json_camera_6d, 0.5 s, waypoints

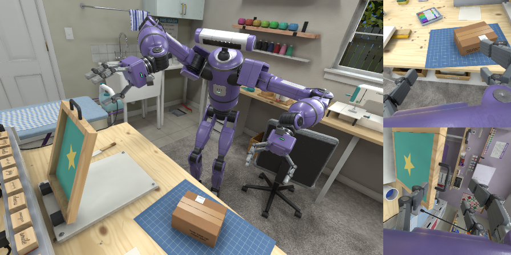R -298 -124 648, -70 56 -43, -15 -72 -68, 82. L 266 167 713, -54 78 -31, -82 -40 40, 128. Camera 627, 9 -86 -50
{"right": {"position": [-0.298, -0.124, 0.648], "rotation": [0.695, 0.411, -0.590, -0.154, -0.716, -0.681], "gripper": 0.082}, "left": {"position": [0.266, 0.167, 0.713], "rotation": [-0.187, -0.475, -0.860, -0.822, -0.403, 0.402], "gripper": 0.128}}

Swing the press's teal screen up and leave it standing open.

{"right": {"position": [-0.269, -0.146, 0.665], "rotation": [0.693, 0.409, -0.594, -0.168, -0.709, -0.684], "gripper": 0.128}, "left": {"position": [0.266, 0.167, 0.713], "rotation": [-0.188, -0.474, -0.860, -0.823, -0.403, 0.402], "gripper": 0.128}}
